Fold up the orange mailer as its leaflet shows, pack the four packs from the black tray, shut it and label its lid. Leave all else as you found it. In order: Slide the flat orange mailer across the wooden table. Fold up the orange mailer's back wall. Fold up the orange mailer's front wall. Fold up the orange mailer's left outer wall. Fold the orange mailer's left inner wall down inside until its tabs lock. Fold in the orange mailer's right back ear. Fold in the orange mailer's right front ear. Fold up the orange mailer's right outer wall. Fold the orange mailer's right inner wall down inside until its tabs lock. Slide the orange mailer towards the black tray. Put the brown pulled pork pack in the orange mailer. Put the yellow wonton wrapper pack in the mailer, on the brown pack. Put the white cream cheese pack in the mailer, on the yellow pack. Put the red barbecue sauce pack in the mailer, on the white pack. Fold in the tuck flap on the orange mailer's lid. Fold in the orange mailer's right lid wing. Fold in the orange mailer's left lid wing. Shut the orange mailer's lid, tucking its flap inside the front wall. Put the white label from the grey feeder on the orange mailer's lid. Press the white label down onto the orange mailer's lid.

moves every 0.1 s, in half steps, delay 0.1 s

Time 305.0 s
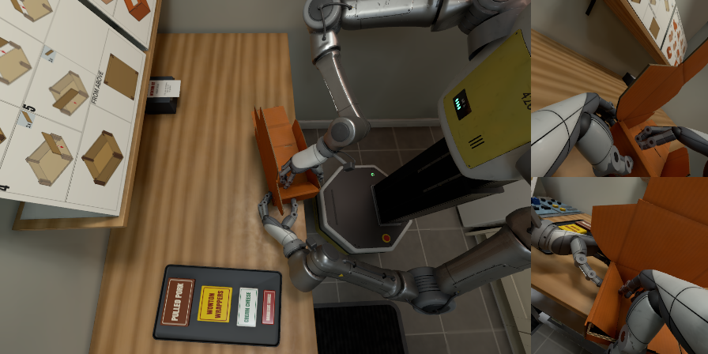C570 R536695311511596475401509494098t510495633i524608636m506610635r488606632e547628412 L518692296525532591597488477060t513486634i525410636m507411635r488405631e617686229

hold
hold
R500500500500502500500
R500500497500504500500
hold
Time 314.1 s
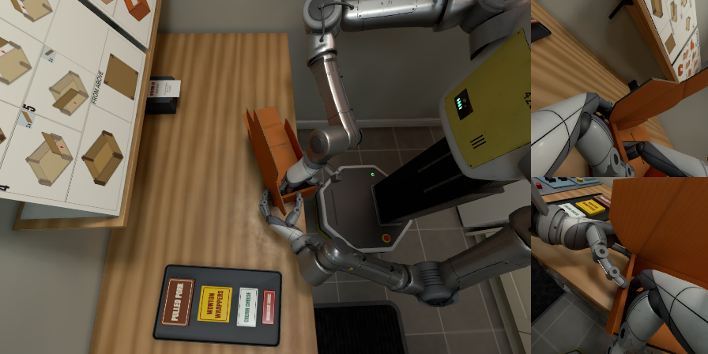C570 R539699305538591485408536484102t509494634i520613634m506611635r488605632e544623404 L518688298514515598597477490081t511497634i525400636m507401635r488400631e623689233

hold
L504516513500498508500
L503510511500500506500
L501504513
L501498516494500506500
L501496521489504505500
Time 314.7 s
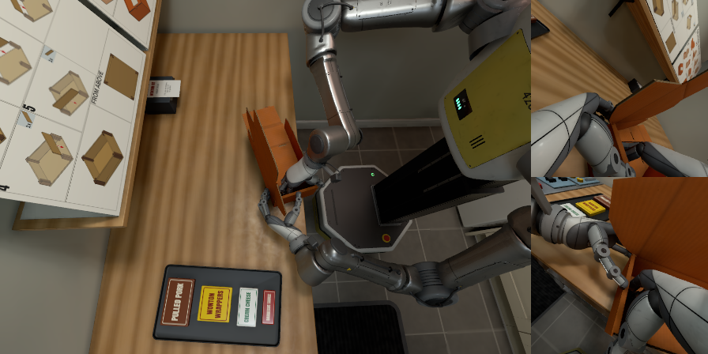C570 R539699305538591485408536484101t509494634i521613635m506610635r488605632e544623404 L518688299516516597596476488083t510500634i525400636m507401635r488400631e621689233

L499496525486504505500
L501500521489502505500t501493501
L502506517493500507500t501490502
R507506496 L505514511496500507500t502489502
R509506495 L507522510497498508500t502487502
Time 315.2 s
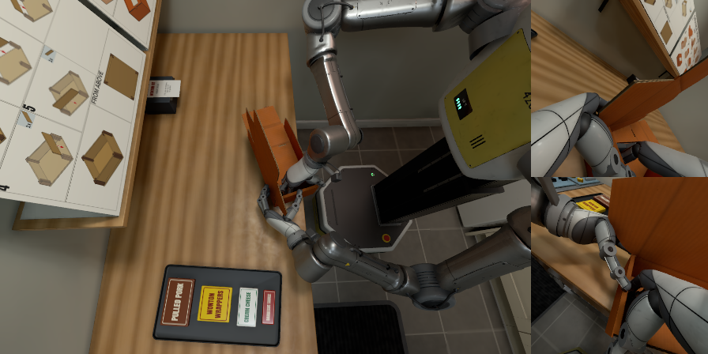C570 R539699305538591485408536484102t509493634i520612635m506610635r488605632e544623404 L518687301520524595596477485086t510503634i525400636m507401635r488400631e618687231

L507524510497498508500t502487501
L507526510t502486501
Lt502486501
Lt502485501
Lt502484501
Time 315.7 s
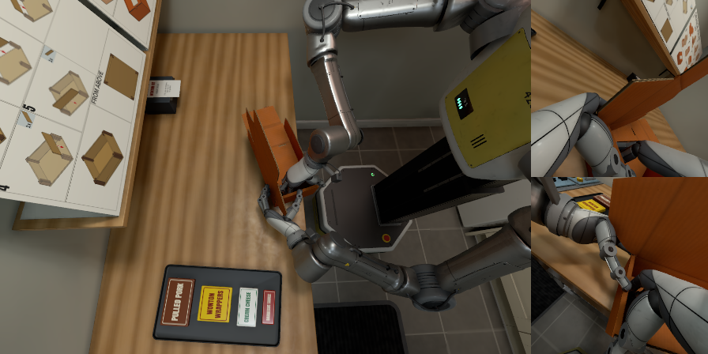C570 R539699305538591486408536484102t509493634i520612635m506610635r488605632e544623404 L518687301521525595596475485086t510502633i525400636m507400635r488400631e617687231

L504524510498496513500t503483501
hold
Lt503481501
hold
R507504493499490496500 Lt503480501
R507504490499486499500 Lt503479501
R509504489497484500500 Lt503478501
R510502487496484501500
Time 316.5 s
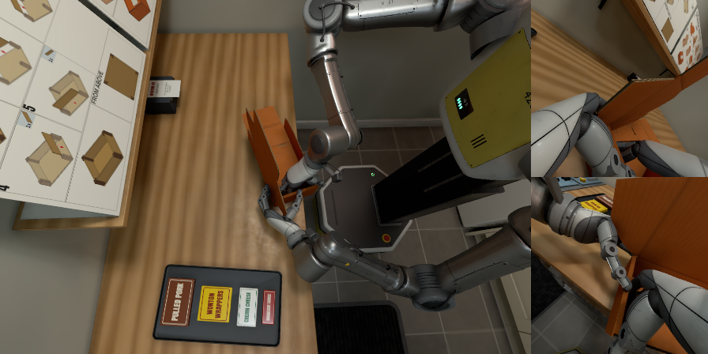C570 R539699305537592487408535481102t509493634i518613634m505609635r488605632e544623404 L518687301521525595596475485085t510502633i525400636m507400635r488400631e617687231

R510502487496484501500 Lt504477500
R509502486497484500500 Lt504476500
R510500485496484499500 Lt504475500
R510500485496486499500 Lt504475500
Lt504474500
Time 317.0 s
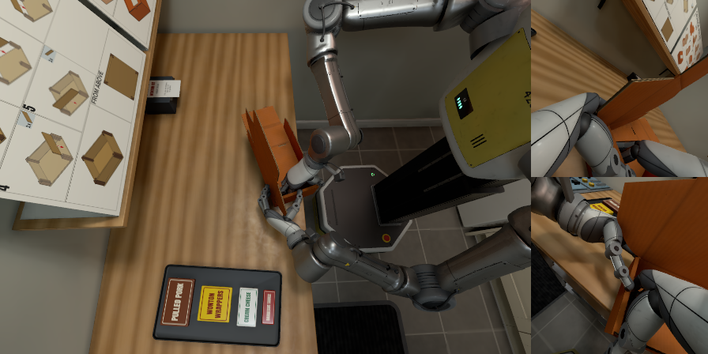C570 R539699305536593489409533475102t509493634i515613634m504609635r488605632e544623404 L518687301522525594596475485085t510501633i525400636m507400635r488400631e617687231

hold
Lt504473500
Lt505472500
hold
Lt505471500
Lt505470500
Lt505469499
hold
L503518511498500513500t505468499
L501512516498504513500m500501501
L500510517501504513500t505469499
L500508514501502513500m500503501
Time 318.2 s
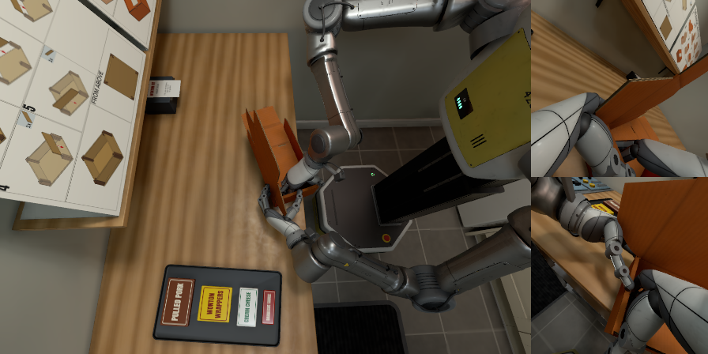C570 R539699305536593489409533475102t509493634i515613634m504609635r488605632e544623404 L518687302524526594595476482085t510500633i525399636m507398635r488399631e616686230

L500508514r501501500
Li500502500m500504500
hold
L501510513m500505500
L501512513i500502500
L501516513t505470500
L501522513m501505500
R509500486497490497500 L501526513i500503500m501506499
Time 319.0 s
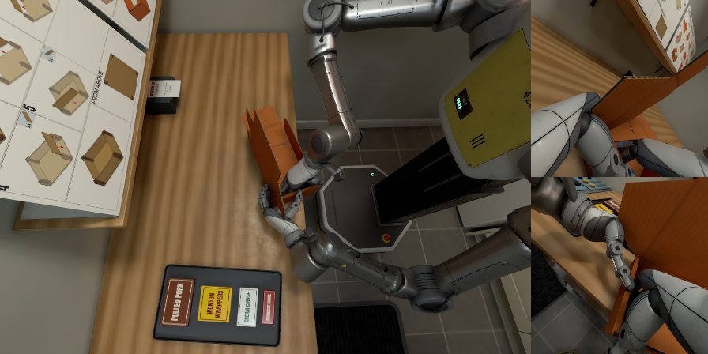C570 R539699305536593489409533475102t509493634i515613634m504609635r488605632e544623404 L518687302525526593595478480085t510501634i525400635m506399636r489400631e615686230

R509500489497496497500 L501530513
R507502490497504497500 L501532513
R506502494499508496500 Lt505469500r499500500
R503502497499508496500 Li500501500
R503502497499504496500
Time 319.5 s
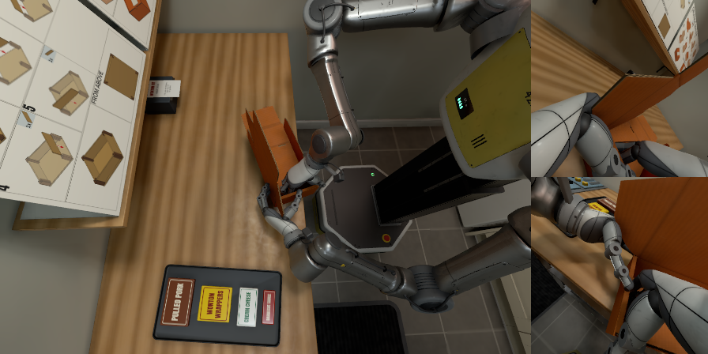C570 R539699304536592486407534483102t509494634i519613634m506610635r488605632e544624404 L518687302526525593595476480085t510502633i525401635m507401635r489400631e614685230

Lm499504500
Lt505468500i499500501
hold
hold
hold
R500500506497508503500 Lm498504501
